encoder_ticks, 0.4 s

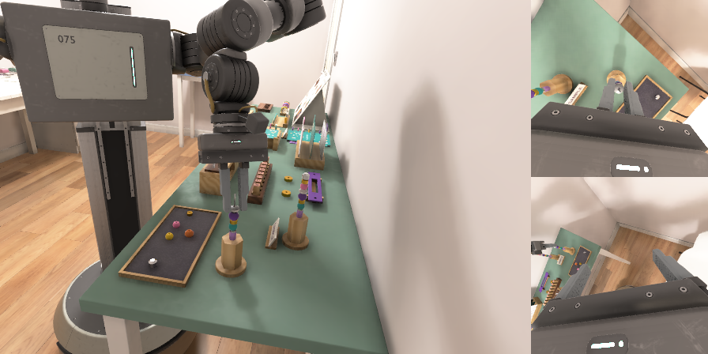R joints 7 115 28 142 -52 13 -17, 415 -338 340, 63 29 -72, 14 -95 -27, 110. L joints 115 27 -118 100 -63 1 -22, 615 210 140, 34 -2 -94, -8 -100 0, 17. Torso joints 673. Base. Camera 1043 57 407, -82 39 -42, 39 91 9
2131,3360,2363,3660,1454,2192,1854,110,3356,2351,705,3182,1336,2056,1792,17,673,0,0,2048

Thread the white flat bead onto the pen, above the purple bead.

2131,3359,2363,3660,1453,2192,1854,110,3354,2350,705,3181,1337,2054,1792,32,673,0,0,2048
